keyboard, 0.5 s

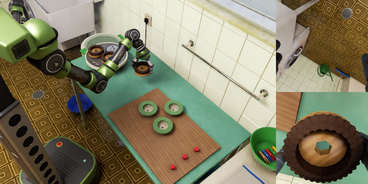R 31 1016 1146, 1 100 0, -87 1 49, 100, tips 0 -58 145, 12 60 147, -12 59 147. L -904 1028 1635, -11 88 47, -55 33 -76, 126, tips 0 75 145, 12 -74 147, -12 -74 147. Base. Camera 1981, 0 73 68, 100 0 0

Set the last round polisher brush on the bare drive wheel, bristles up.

R> a75 r16 w95 q6 x14
